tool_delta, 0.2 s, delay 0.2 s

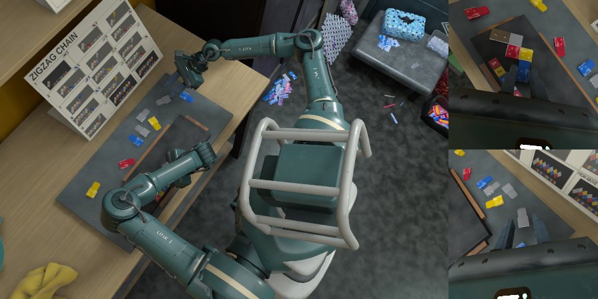R -119 1161 678, -68 66 -33, -44 -1 90, 35. L -140 1176 360, -68 72 -14, -20 0 98, 25. Base. Camera 1229, 5 93 37, 100 -6 0

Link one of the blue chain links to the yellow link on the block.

R500500500 L512501512500500500498 B500500500
